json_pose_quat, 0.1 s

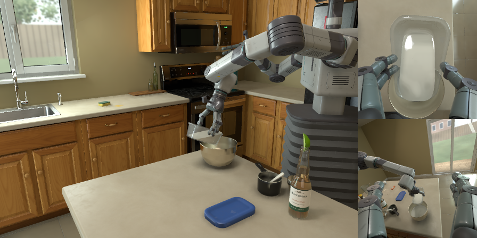R 422 -38 517, 50 86 -8, 85 -50 -17, 126, tips 0 -75 146, 12 74 147, -12 74 147. L 535 287 182, 34 30 -89, 67 -74 0, 81, tips 0 53 145, 12 -46 146, -12 -45 146. Camera 394 1434 553, 21 -94 -27, -98 -22 -2
{"right": {"position": [0.422, -0.038, 0.517], "rotation": [0.389, -0.665, -0.312, -0.556], "gripper": 0.126, "thumb": [0.000, -0.075, 0.146], "index": [0.012, 0.074, 0.147], "middle": [-0.012, 0.074, 0.147]}, "left": {"position": [0.535, 0.287, 0.182], "rotation": [0.082, -0.908, -0.349, -0.216], "gripper": 0.081, "thumb": [0.000, 0.053, 0.145], "index": [0.012, -0.046, 0.146], "middle": [-0.012, -0.045, 0.146]}}

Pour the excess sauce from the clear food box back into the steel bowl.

{"left": {"position": [0.533, 0.286, 0.183], "rotation": [0.097, -0.900, -0.345, -0.248], "gripper": 0.066, "thumb": [0.000, 0.039, 0.145], "index": [0.012, -0.034, 0.146], "middle": [-0.012, -0.035, 0.146]}}
